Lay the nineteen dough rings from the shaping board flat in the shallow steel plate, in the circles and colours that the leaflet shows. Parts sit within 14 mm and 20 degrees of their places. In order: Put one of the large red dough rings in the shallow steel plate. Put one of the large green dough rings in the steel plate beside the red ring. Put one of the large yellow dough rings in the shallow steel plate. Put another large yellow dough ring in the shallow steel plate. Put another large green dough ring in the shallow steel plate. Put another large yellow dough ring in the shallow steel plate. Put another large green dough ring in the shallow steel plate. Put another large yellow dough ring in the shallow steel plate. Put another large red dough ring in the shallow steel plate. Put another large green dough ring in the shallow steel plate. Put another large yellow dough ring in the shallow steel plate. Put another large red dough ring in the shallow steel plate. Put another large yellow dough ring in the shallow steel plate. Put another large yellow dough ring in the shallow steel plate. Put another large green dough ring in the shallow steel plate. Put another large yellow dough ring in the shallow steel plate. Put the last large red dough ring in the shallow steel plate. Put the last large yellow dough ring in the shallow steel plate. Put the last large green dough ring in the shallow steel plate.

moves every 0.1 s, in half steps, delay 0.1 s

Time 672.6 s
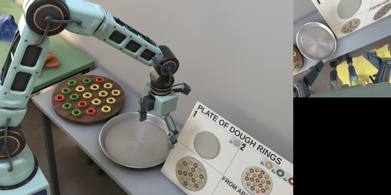C539 R520714470500600501557500418138e451597443

hold
B500502501
B500507505
B500514511
B499520516
B499526519
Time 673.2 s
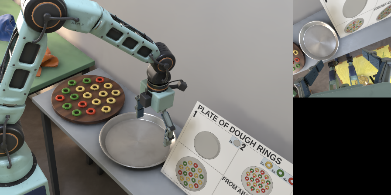C539 R516714477500600501560501420138e447597448

B499530521
B499532524
B499533525
B499533525
B499531523
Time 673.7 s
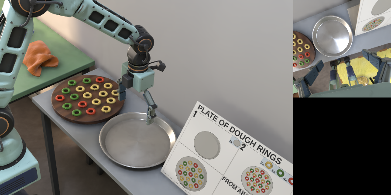C539 R500714500500600500567500425138e434597465

B499527520
B499522516
B500515512
B500509507
hold
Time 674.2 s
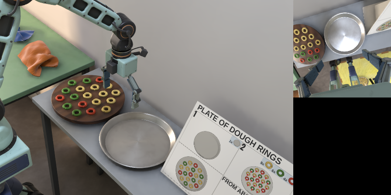C539 R489714514500600500571500429138e426597475

hold
hold
hold
hold
R486502512500500500460
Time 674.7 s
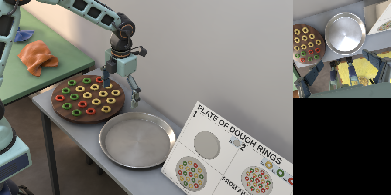C539 R489714514500600501571500429138e425597475

R470506528498500500460
R450510544498500500460
R438512554500500500460
R428514562500502500460
R422518568500502500460
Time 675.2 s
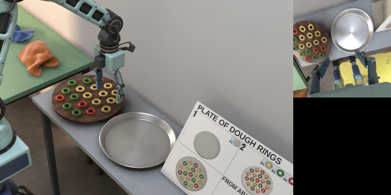C539 R477716524500600500570500429091e422596477

R420520570500500500463
R422522568
R422524568
R422526570
R422528568
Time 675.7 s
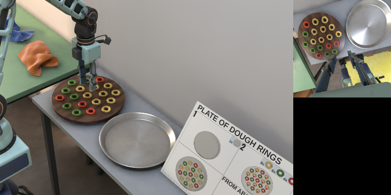C539 R452723545500600499570499429046e417598487

R426532566502502500500
R426538566
R428544564
R432552560
R438560554
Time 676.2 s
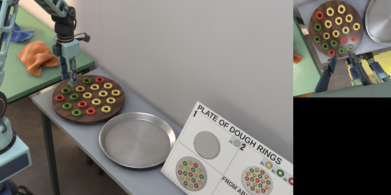C539 R432735562500600499569499428046e414604501

R452564542
R466564530
R482552516
R494538506502502500500
R498518502
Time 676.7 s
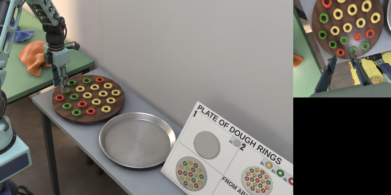C539 R423749569500600499569499428046e413612513

hold
hold
hold
R494520500
R488540500
R490546500
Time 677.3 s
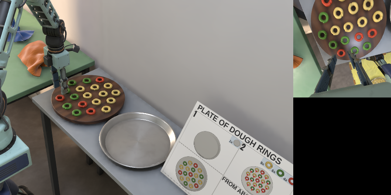C539 R422753569500600500569500427046e413615516

R496540500
R500532502
R500524500
R500516500
R500510500
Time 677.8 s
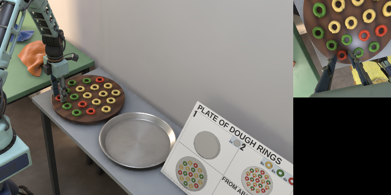C539 R421763569500600500569500427046e413620521

R500506500
hold
hold
R500500500
hold
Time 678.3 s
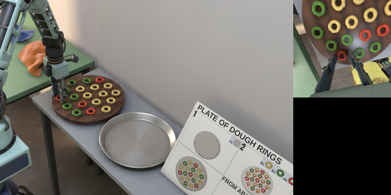C539 R421763569500600500569500427046e414620521

R500498500500500500485
hold
hold
R500500500
hold
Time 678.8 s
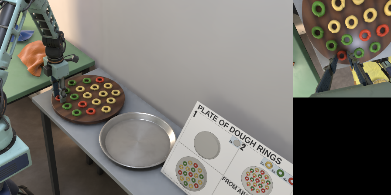C539 R421763569500600500569500427036e414620521

hold
R500494500
R500484500
R508472494500498500500
R524462484498494500500
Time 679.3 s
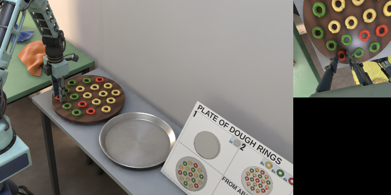C539 R421760569500600500569500428034e414618519

R546462472498492500500
R566476460500490500500
R580488452500488500500
R584496450500486500500
R582500448500486500500
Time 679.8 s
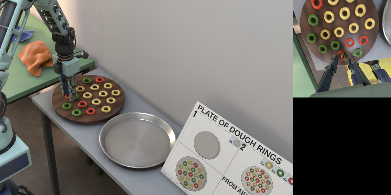C539 R438754560500600500576500434033e423613509

R582500448498486500500
R584500448498486500500
R582502450500488500500
R582502448500488500500
R582500450498486500500
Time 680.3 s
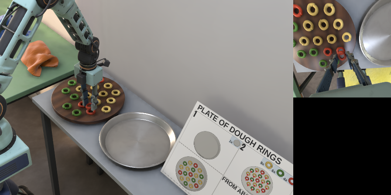C539 R459754547500600500583500444033e434613501

R584500450498486498500
R584500448500488498500
R582498448500488500500
R582500450500486500500
R582502452500486500500
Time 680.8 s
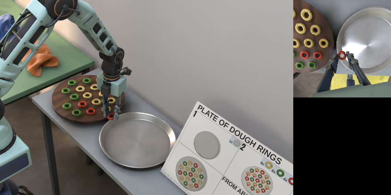C539 R485754532500600500590500456033e449616489

R582504450500488498500
R578512452500488498500
R570520458500486500500
R552528468500488500500
R528530482500490498500
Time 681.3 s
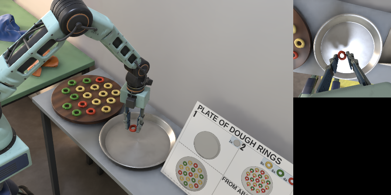C539 R506757520500600500595500468033e460623481

R512522492500494498500
R504510498
hold
hold
hold
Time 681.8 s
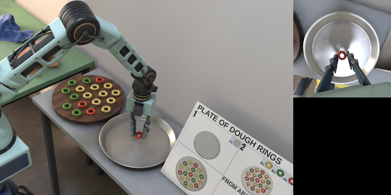C539 R508761518500600500596500471033e462625481

R498518500
R498536500
R500536502
R500524502
R500512500
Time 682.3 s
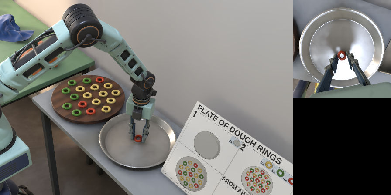C539 R508767518500600500596500471033e465630483

R500506500500500500509
hold
hold
hold
R500498500
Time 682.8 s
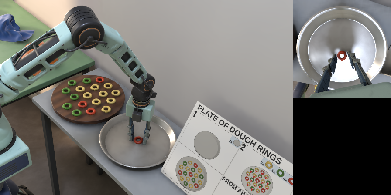C539 R508768518500600500596500471042e465630483

R500490500
R498476500
R494456504500498500500
R486442514500496500504
R466446534500494500500
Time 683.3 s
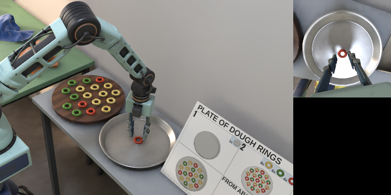C539 R507760520500600500596500473043e461624482

R448458556500494500500
R436476568498494502500
R434492570498494502500
R432500572500494500500
R432500572500494500500e476498536
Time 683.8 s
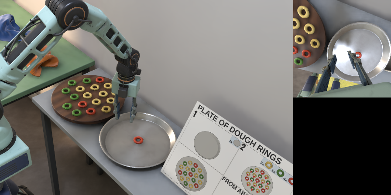C539 R491754535500600500598500478046e453619489

R432500572500494500500
R432500572500494500500
R432500572500494500500
R432500572502494500500
R432500572502494502500
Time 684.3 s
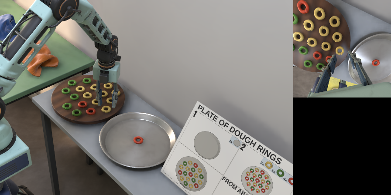C539 R470754557501600500599499484046e443620502

R432500572500494502500
R432500572500494500500
R430502572500494500500
R430500572502494500500
R432500572502494500500
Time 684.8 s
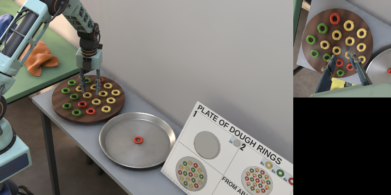C539 R450754576500600499599500490046e435624514

R434502572502494500500
R434504570500492500500
R438508564500494500500
R444512556502494500500
R462516540502494500500
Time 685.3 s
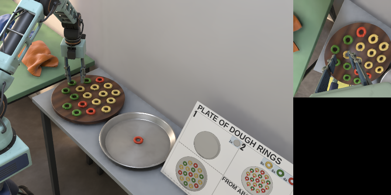C539 R433755594500600499600500496046e426631525

R480516524
R492512510
hold
hold
hold
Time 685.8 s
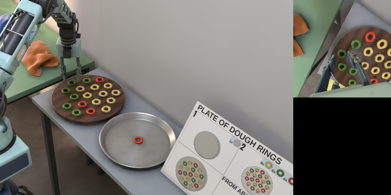C539 R430758597500600500600500497046e424634528

R500510500
R500520500
R500522500
R500518500
R500512500
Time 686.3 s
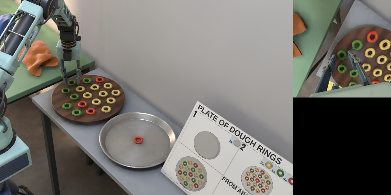C539 R430762597500600500600500497046e425636529

R500508500
hold
hold
R500500500500500500485
hold
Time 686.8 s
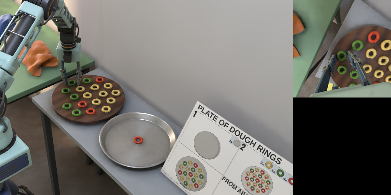C539 R430763597500600500600500497045e425637529

hold
hold
R500498500
R500490500
R502478498
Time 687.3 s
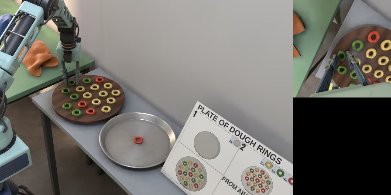C539 R430762597500600500600500497034e425636529

R514466488
R532460474
R558470454
R576484438
R586494430
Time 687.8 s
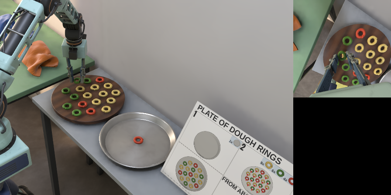C539 R442754588500600500600500497033e430628521

R584498430
R586500430
R586500430498500500500
R586500428
R584500432
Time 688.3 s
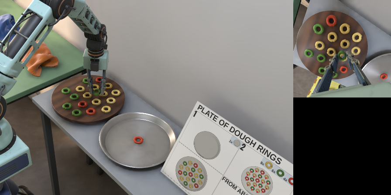C539 R466754569500600500600500497033e442624509

R584500430
R586500430
R586498430e546504450
R586500432e544508450
R586500432e538510456
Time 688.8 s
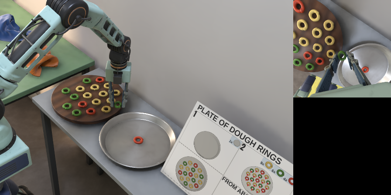C539 R490754550500600500600500497033e454625496

R584502430e536512458
R584504430e536516458
R582510432e536522462
R572518442e534528470
R556526454e530530480
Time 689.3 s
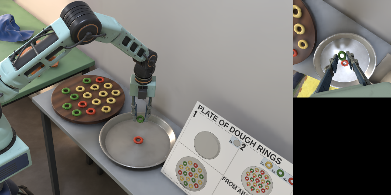C539 R511755533500600500600500497033e462628486

R536530470e522528490
R518528486e514522500
R504518496e506512504
R500504500500498500500e502502504
R500500500
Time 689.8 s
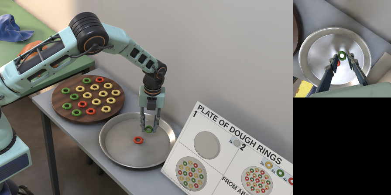C539 R518762528500600500600500498033e468635483

hold
R498504500
R498514502
R500528502
R500528502
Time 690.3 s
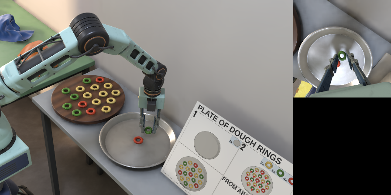C539 R518765528500600500600500498033e469637484

R500520500
R500512498
R500508500500500500509
hold
R500500500
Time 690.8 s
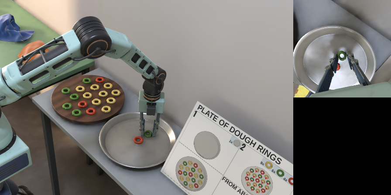C539 R518768528500600500600500498040e470639485

hold
R500498498
R500490500
R498476502
R494458506500498500500
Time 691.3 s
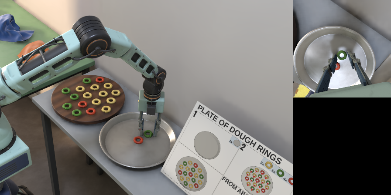C539 R518766528500600500600500498042e469637484

R486444514500494500504
R464446538500492500500
R442458560500490500500
R432476570500488500500
R428492574500490500500
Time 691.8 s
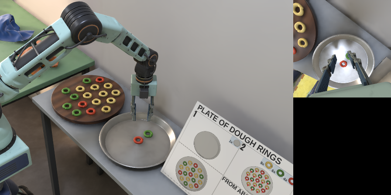C539 R506754539501600500600499506046e461628488

R428500576500490502500
R426502576498488502500
R428502576500488500500
R428504576500490500500
R436508566500490500500
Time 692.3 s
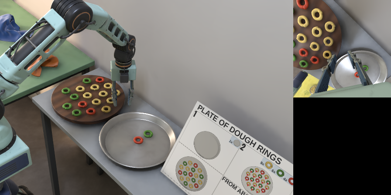C539 R488754558500600500599500516046e455627499

R444512556500490500500
R462518538502492500500
R480520522502492500500
R492514510
hold
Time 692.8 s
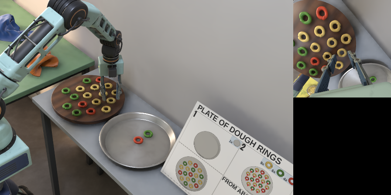C539 R476758569500600500597500524046e450631508

hold
hold
hold
hold
R502508502
R504518504
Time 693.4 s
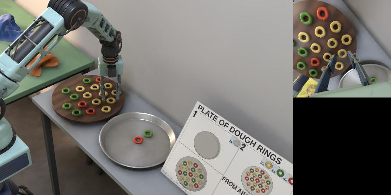C539 R476758569500600500597500524046e450631508

R504520502
R502516500
R500510500
R500506500
hold
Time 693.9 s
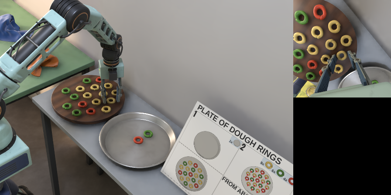C539 R477763570500600500597500524046e451634509

hold
R500500500500500502485
hold
hold
hold
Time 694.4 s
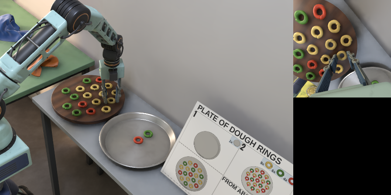C539 R477763570500600500597500524037e452634509

hold
R500490500
R500478498
R510464486500498500500
R524458470
